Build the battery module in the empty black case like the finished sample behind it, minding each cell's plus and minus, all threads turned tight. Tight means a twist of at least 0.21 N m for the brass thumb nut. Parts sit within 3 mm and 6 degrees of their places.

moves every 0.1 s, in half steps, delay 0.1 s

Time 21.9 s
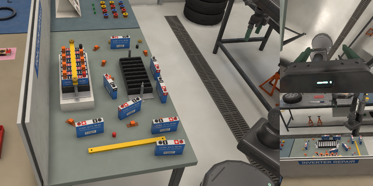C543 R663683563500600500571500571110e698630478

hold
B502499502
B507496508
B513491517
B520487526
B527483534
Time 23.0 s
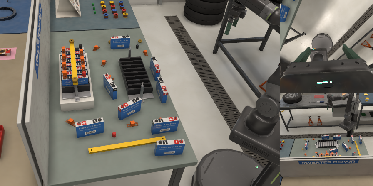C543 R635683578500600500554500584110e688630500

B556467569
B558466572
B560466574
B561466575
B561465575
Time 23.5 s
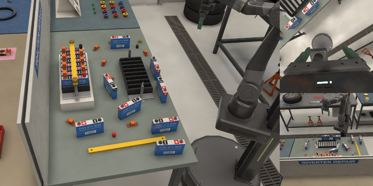C543 R595683589500600500529500596110e668630527

B560465575
B559466573
B556468569
B553470565
B549472561
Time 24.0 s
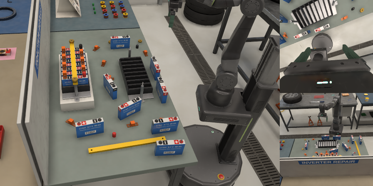C543 R553683588500600500502500600110e640630548

B544474556
B539476549
B533479542
B527483534
B521487526
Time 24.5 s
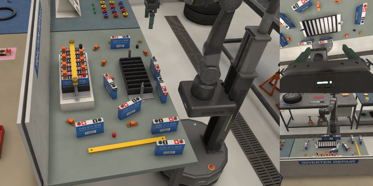C543 R525683580500600500483500599110e617630558

B514491518
B507495510
hold
hold
hold
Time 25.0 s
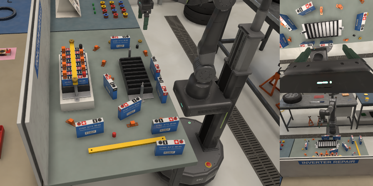C543 R519683577500600500479500598110e609630560

hold
R491518522500500500460
R480538547500500500460
R469558569500500500460
R462568584
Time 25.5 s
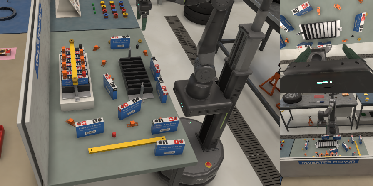C543 R516688584500600500478500598110e606630560

R460574592500500500460
R460574594502500500460
R460574594502500502476
R460574592
R460576592
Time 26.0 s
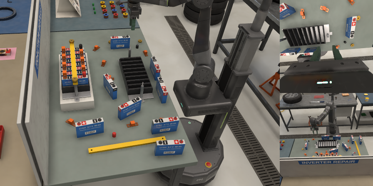C543 R504709609500600499478501598040e588633567

R460576592
R458574592
R460574592502498500500
R462574590
R464574584
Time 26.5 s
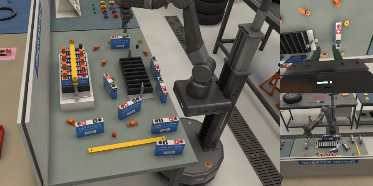C543 R493730634501600500478501597040e567643581

R473564561
R484550537
R495526514
hold
hold
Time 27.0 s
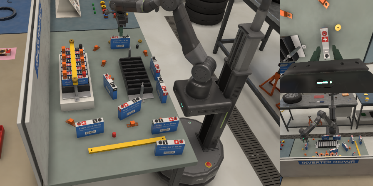C543 R487744646500600500478500597040e555653591

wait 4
R504496496
hold
hold
hold
R504516498
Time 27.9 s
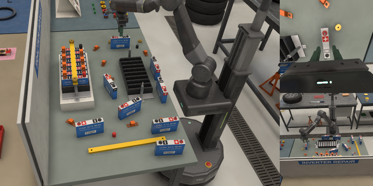C543 R488743646500600500478500597040e555652591

R504534496
R502542496
R502536498
R502520498
hold
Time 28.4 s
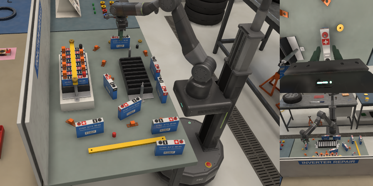C543 R488751646500600500478500597040e553654592

hold
R502498500500502502460
hold
R502498500500500500500
R502498498
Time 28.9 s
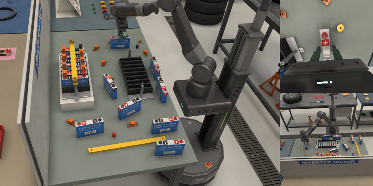C543 R488752646500600500478500598040e553654592

hold
hold
hold
hold
R506476494
R509448486
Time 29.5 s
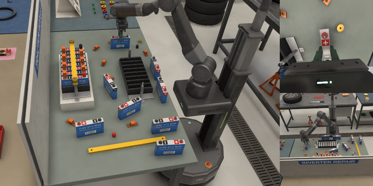C543 R488752645500600500478500598026e553654592

R515414471
R522394459
R526390447
R527398439
R531426421
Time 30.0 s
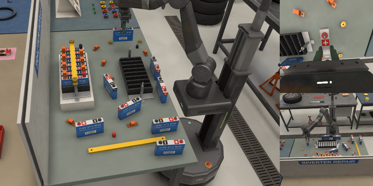C543 R493729635500600500478500598026e563645584

R536454404
R539458396
R542452398
R542476402
R538512410
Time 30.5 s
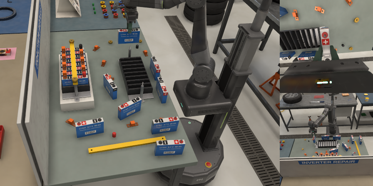C543 R503716610500600500478500598026e581635570

R527558435
R514588463
R505584484
R504558494
R504526498
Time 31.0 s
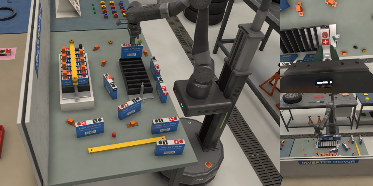C543 R507735597500600500478500598026e585634566

hold
hold
R500496498
R500500498
R500510498500498500500
R502520500
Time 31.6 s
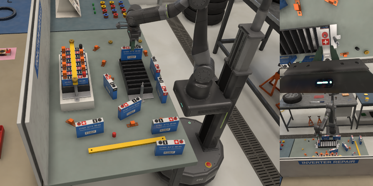C543 R507738597500600500478500598026e583635566

R502528500
R502528500
R502524498
R504518498
R504518498
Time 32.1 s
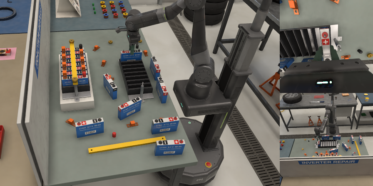C543 R507745597500600500477500597026e578636567

R502516500
R502508500
hold
hold
R502504500500500500510
R502504500498500500504
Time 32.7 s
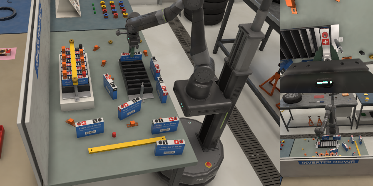C543 R507749597500600500477500597026e577637567

hold
hold
R502488498
R502466498
R512452495502512502510
